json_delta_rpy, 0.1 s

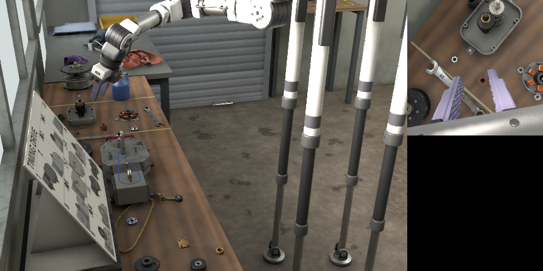R 792 3 130, 40 -18 -90, -41 -91 0, 36. Base. Camera 491 1485 690, -3 -90 -43, -100 3 0

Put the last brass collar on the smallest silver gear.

{"arm": {"position": {"x": -16.1, "y": 17.8, "z": 1.4}, "rotation": {"roll": 0.0, "pitch": 0.3, "yaw": 2.9}}}
